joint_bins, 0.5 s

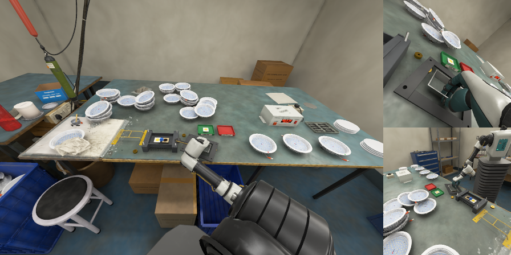R joints -2 29 107 -16 -85 74, 397 -481 22, 7 -16 -98, 39 -90 18, 0, tips 15 39 125, 24 54 125, 6 54 125, -10 43 56, -22 41 51. Torso joints 296. Base. Head -45 38. Camera 88 -65 643, 51 -56 -66, -70 -71 5

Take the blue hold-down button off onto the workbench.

128 127 128 127 128 128 42 128 122 128 128 135 128 128 134 128 128 126 134 128 126 133 128 128 128 128 128 128
